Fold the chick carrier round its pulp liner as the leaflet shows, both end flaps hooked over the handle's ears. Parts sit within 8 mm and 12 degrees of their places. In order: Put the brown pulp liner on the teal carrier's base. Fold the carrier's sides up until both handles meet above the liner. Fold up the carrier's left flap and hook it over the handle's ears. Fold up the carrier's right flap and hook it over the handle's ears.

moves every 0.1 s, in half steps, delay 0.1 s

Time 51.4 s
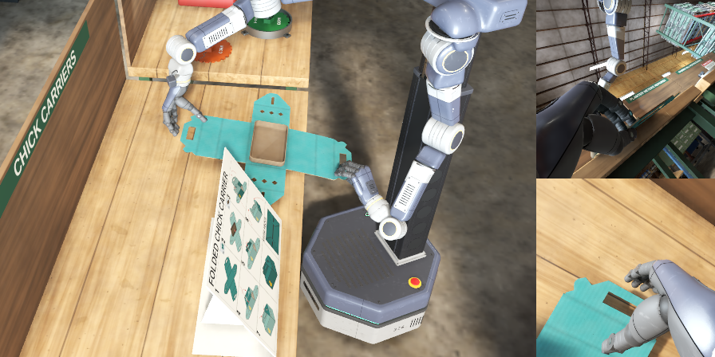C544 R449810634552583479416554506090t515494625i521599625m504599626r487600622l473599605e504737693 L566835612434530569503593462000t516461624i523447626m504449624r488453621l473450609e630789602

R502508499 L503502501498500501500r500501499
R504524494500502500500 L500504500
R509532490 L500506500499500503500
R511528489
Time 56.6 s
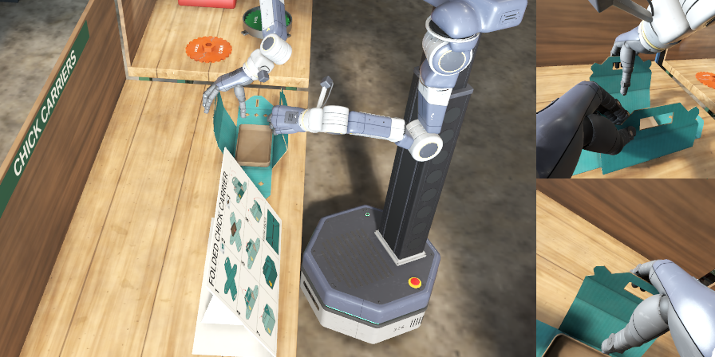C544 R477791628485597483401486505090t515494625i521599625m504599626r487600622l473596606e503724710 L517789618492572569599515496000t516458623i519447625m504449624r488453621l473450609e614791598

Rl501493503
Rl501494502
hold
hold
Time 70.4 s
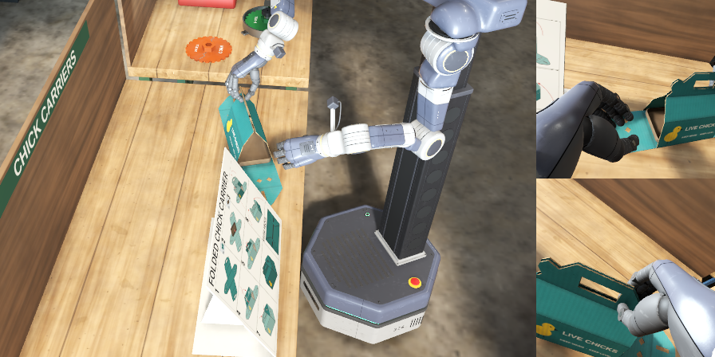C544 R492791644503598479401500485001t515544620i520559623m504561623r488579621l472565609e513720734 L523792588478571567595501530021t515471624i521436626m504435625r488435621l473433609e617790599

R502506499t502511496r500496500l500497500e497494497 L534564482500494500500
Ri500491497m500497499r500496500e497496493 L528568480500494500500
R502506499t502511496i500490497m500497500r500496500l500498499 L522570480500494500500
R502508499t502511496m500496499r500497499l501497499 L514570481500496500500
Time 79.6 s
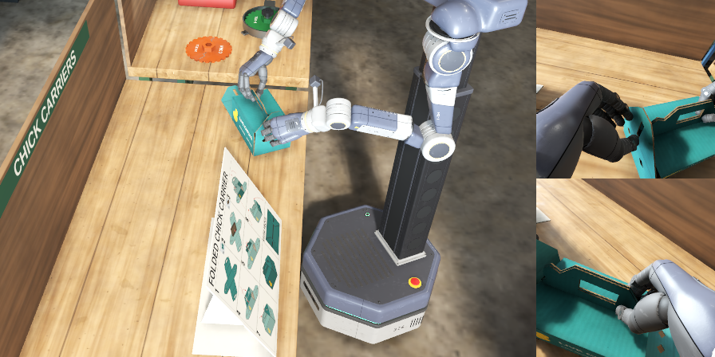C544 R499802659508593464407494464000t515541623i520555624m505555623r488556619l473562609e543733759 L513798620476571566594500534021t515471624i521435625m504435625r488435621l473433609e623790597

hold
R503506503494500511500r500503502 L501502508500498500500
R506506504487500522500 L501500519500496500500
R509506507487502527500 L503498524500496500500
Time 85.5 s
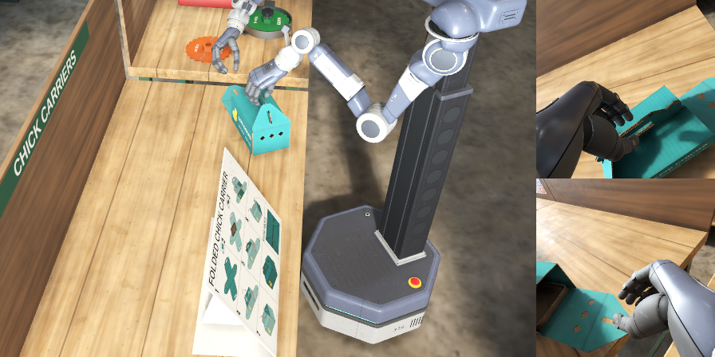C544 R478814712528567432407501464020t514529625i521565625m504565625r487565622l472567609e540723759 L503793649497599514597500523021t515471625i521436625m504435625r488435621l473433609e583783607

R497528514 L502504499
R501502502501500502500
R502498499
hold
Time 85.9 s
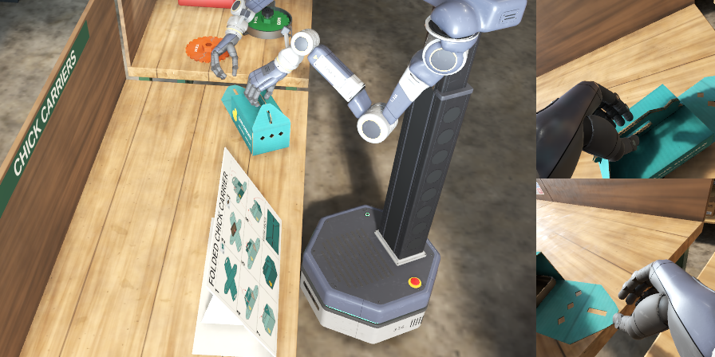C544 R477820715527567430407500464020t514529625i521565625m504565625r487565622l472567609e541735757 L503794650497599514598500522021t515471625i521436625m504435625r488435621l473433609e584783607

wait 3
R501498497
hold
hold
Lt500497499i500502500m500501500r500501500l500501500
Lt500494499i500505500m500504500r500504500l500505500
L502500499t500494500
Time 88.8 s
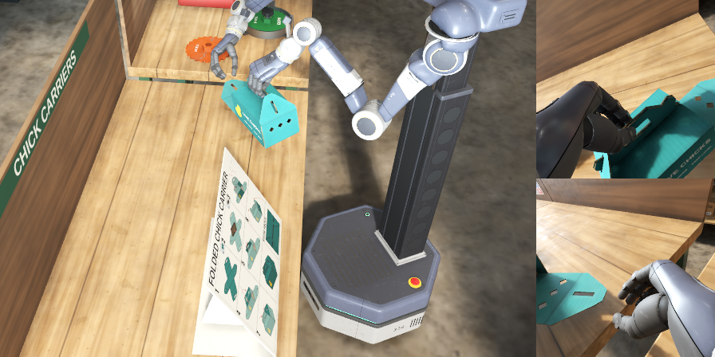C544 R476820715527567430407500464020t514529625i521565625m504565625r487565622l472567609e541735757 L503782646497599514598500522000t516459624i518445626m504448624r488452621l473447609e579781607

hold
hold
R501500491500498500500 L504502500498510512500
R499500481500494500500e498508494 L506502500498518522500
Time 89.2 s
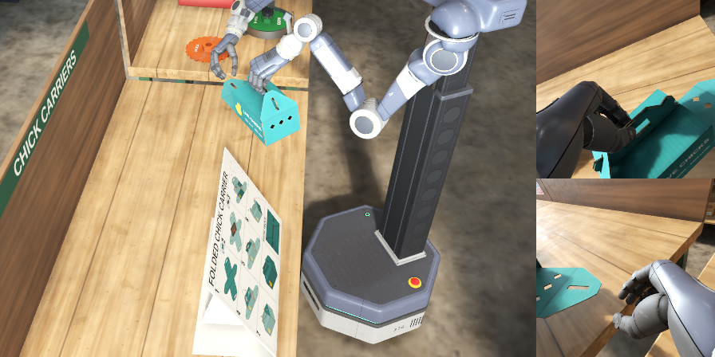C544 R476820715527567430407500464020t514529625i521565625m504565625r487565622l472567609e541735757 L503779645497599514598500522000t516459624i517445626m504448624r488452620l473447609e578780608

R501500471e501512497 L506500500498516520500t501475488i502522490r500501500
R505498464500498500500e510510503 L506500500499510513500
R514498454e518508508 L504502498500506506500
R523500445 L502504499t499475488i498520491
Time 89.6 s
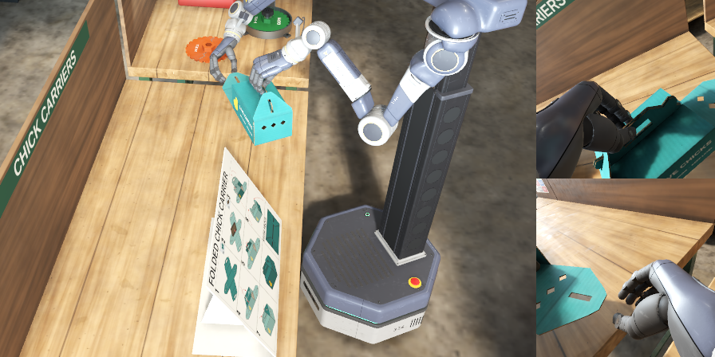C544 R476820709529567431408500461020t514529625i521565625m504565625r487565622l472567609e541737757 L503780645485598513598513511000t516459624i521445626m504448624r488451621l473447609e585784604

R525498449 L502514499
R523496461 L504530498
R516494476 L504546498i495518492l500502499
R510488487t501500500 L502556499
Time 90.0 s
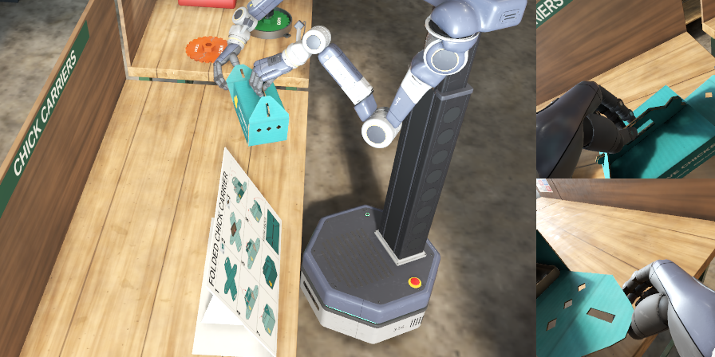C544 R480820699529567431408500461020t514529625i521565625m504565625r487565622l472567609e544736759 L503783645485598513599514510000t517460624i525446626m504448624r488451622l473446609e587785603

R508474484 L503550501
R512462476 L503534501t496472487i491514494m500502499l499501500
R513454473 L504524498
R514452471 L505518496i493516493l500502499
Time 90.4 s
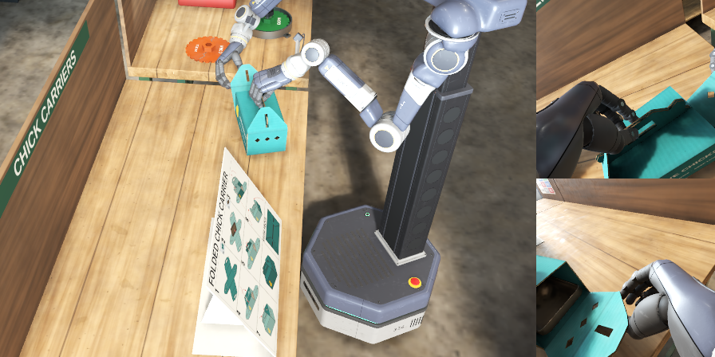C544 R482814695529567431408500461020t515529625i521565625m504565625r487565622l472567609e545732760 L503792645484598513598514510000t518462625i526448626m504449624r488451621l474445609e592787601

R518454465 L503510497i498520491m501505497r501504498l500501500
R521456457i501499501
R525460449 Lt501476489l499499500
R525466445
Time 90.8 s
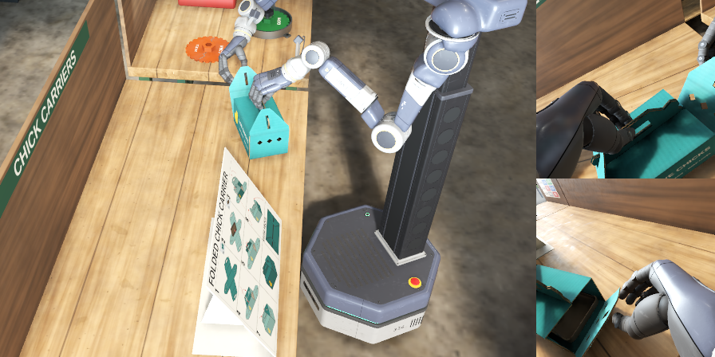C544 R485804687529567431408500461020t515529625i521565625m504565625r487565622l472567609e546724763 L503794645484598514598515510000t514459624i520446626m504447624r488450622l474447609e593787601

R526474442
R527482444i500500499
R518490465
hold
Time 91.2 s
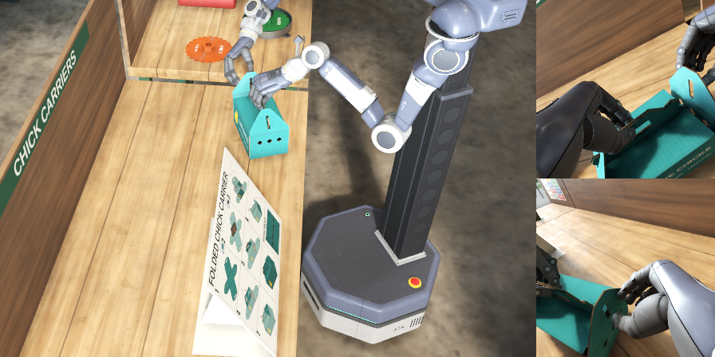C544 R491798675529567431408500461020t515529625i522564626m504565625r487565622l472567609e545720762 L503794645484598514598515510000t515460624i520446626m504447624r488450621l474447608e593787601

Ri499500500
hold
hold
hold
R510500498500510500500
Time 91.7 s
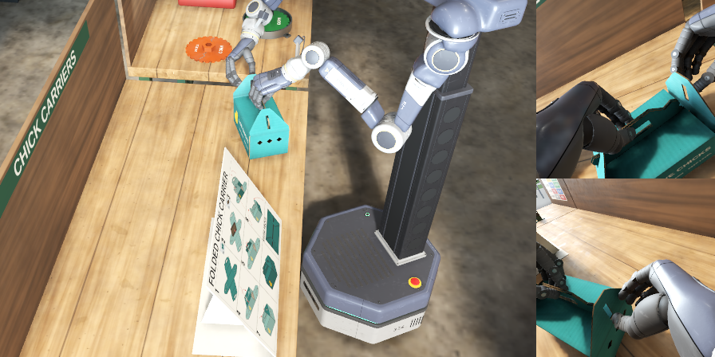C544 R491798674529567431408500461020t515529625i521564625m504565625r487565622l472567609e545720762 L503794645484598514598515510000t515460624i520446626m504447624r488450621l474447608e593787601

R518500497500520500500
R520500496501518502500i501501500
R519500492501510502500
R516500485500504500500
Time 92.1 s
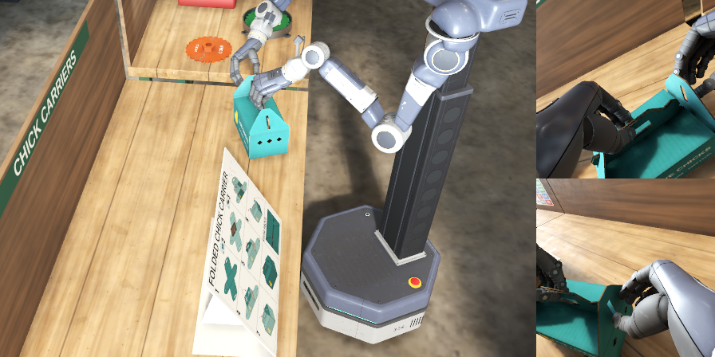C544 R494798673521567429404500472020t515529625i521564625m504565625r487565622l472567609e551721764 L503794645484598514598515510000t515460624i520446626m504447624r488450621l474447608e593787601

R512500482
R507500486
hold
R503500497
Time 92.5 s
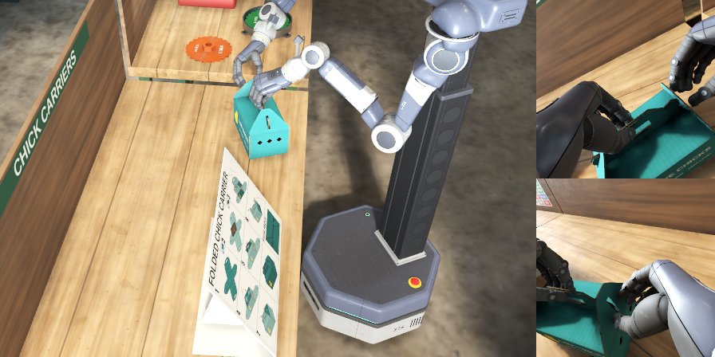C544 R496798670520567428404500473020t515529625i521565625m504565625r487565622l472567609e551723765 L503794645484598514598515510000t515460624i520446626m504447624r488450621l474447608e593787601

Lm500504498r500503498l498499501
R503500497
R505500491
R505500485i500499501 Ll499501500
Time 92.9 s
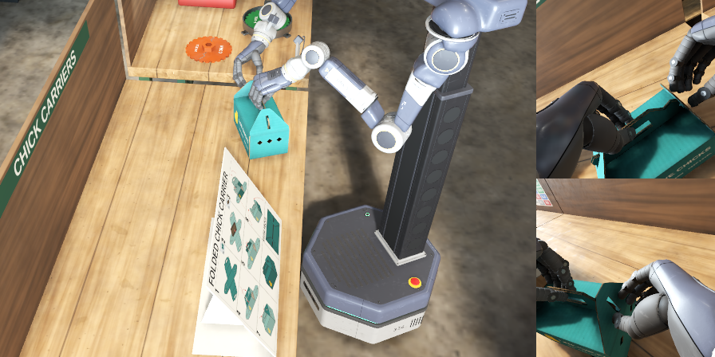C544 R496798670520567428404500473020t515529625i521565625m504565625r487565622l472567609e551723765 L503794645484598514598515510000t515460624i520446626m504447624r487450621l474446609e593787601

R505500481
R505500481
R506502483
R507504484500500500500i500501500
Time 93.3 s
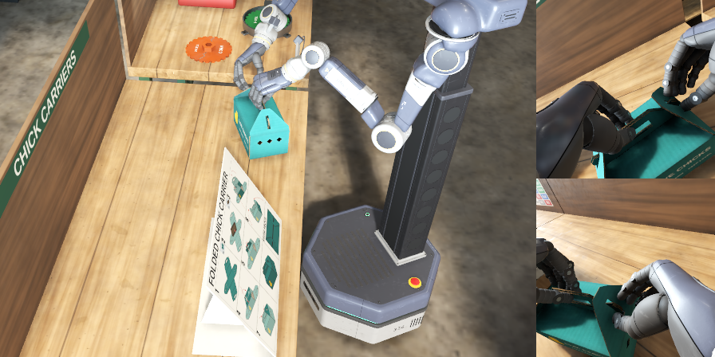C544 R496798667520567428404500473020t515529625i521563626m504565625r487565622l472567609e550723764 L503794645484598514598515510000t515460624i520446626m504447624r487450621l474447609e593787601

R508506482
R508508484i500502500
R506506489
Rt501499500
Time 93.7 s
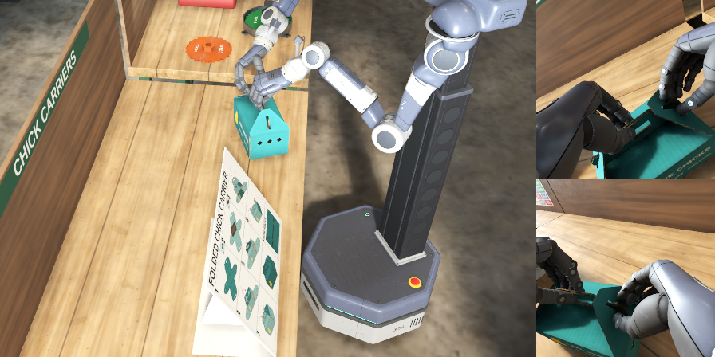C544 R497798665520567428404500473020t514530624i521564626m504565625r487565622l472567609e549725763 L503794645484598514598514510000t515460624i520446626m504447624r487450621l473447609e594787601

hold
Rt502499500m499500500
Lt500482493i499516493m500503499r501502499
R504502494 Lt500494498i500506498m500501500r500501500
R503500497m500500501 Lt500501500i501499500m500499500r500499500l500499500
R502494504 L500504500t500502500i501498500m500498500r500498500l500497500
R500488511 L500502500t500503500i500497500m500496500r500496500
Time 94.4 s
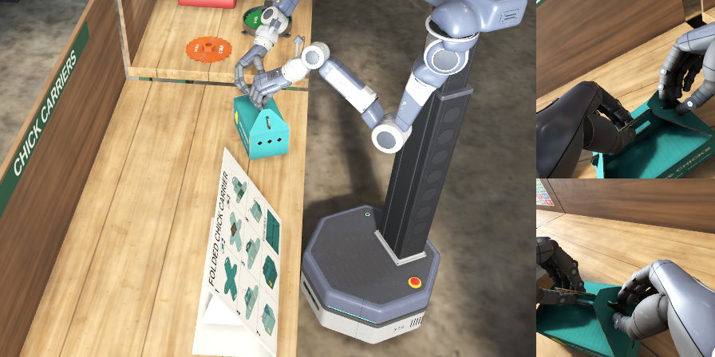C544 R497798665520567428404500473020t516529624i521565626m504564625r487565622l472567609e549725763 L503794645484598514598514510001t515461624i520444627m504446625r487449621l474447609e594787601

R495484519 L501494497t500503500i500496500m500495500r500495500l500495500
R493478526t499500500 L506482493t500512500i500487499m500488500r500484500l498488500
R489466541 L515452483i501489499r500486500l499488500
R486456555 L522424474t500508500i501493499m500492501l499490500
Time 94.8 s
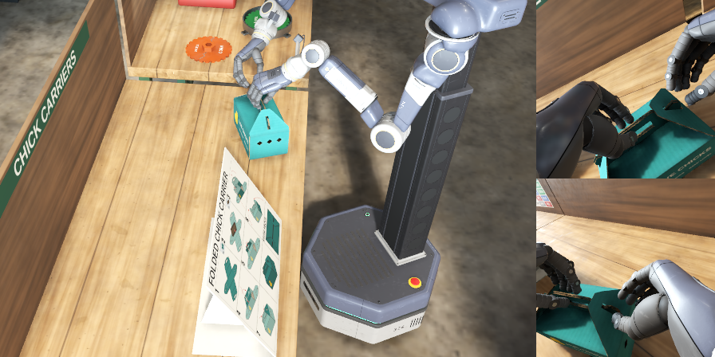C544 R496794670520567428404500473021t515529624i521565626m504564626r487565622l472567609e550720764 L504791644485598514599514510017t515469624i520437626m504438625r487439621l473438609e593787601

R482452563e529446508 L526408468l500495500
R484456561e531454507 L526410468
R489474537 L518444482
R498492512
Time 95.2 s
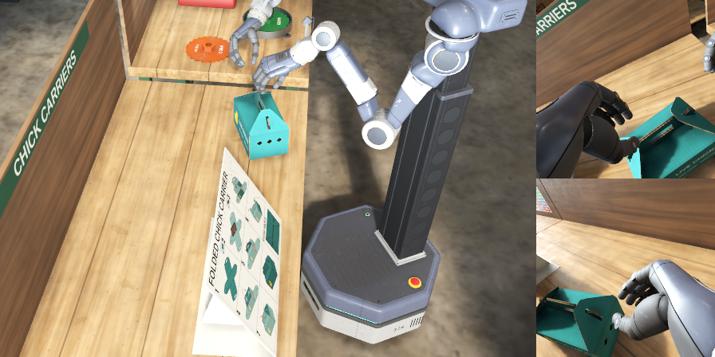C544 R492784683520567429404500473021t515529624i521565626m504564626r487565622l472567609e556708766 L508772637484598514598515510027t515474624i521432625m504433625r487432621l472430609e586785602

L501500497
hold
L502500499
hold
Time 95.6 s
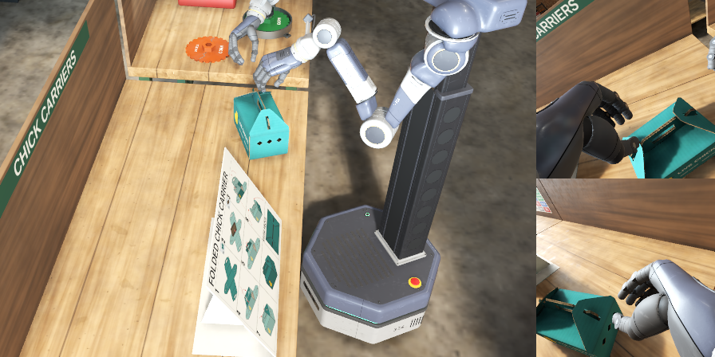C544 R492783683520567428404500473021t515529624i521565626m504564626r487565622l472567609e557707766 L509772637485598514598514510027t515474624i521432625m504433625r487432621l472430609e585784603

hold
hold
hold
hold
